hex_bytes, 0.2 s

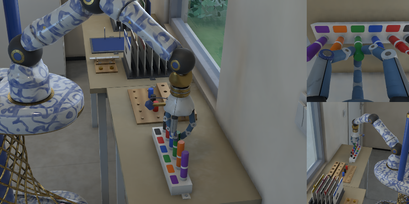R 93 754 1125, 0 100 1, 35 -1 94, 13, tips 0 -13 144, 14 8 145, -13 7 145. Base. Camera 867, 1 49 87, 100 -3 0

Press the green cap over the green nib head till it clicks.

8018007BB800800800D2A800800800800800800800800800800800800
